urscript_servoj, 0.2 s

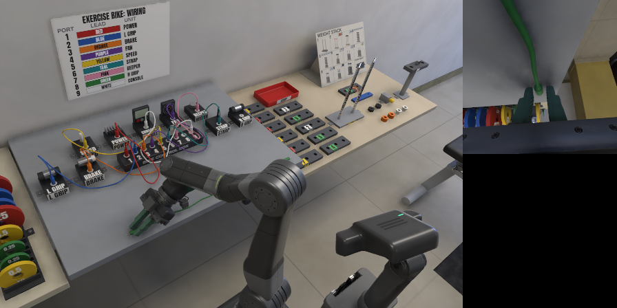R joints -15 15 95 54 66 84, 424 229 17, 1 77 -64, -100 1 0, 19. Torso joints 220. Base. Camera -215 483 974, 54 -50 -68, -60 -79 12
servoj([-0.2611, 0.2547, 1.6612, 0.9464, 1.1452, 1.4585])
rq_move(212)
set_torso([0.220])
set_base([0.000, 0.000, 0.0000])

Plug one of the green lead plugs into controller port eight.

servoj([-0.2592, 0.2556, 1.6614, 0.9464, 1.1463, 1.4568])
rq_move(255)
set_base([0.000, 0.000, 0.0002])
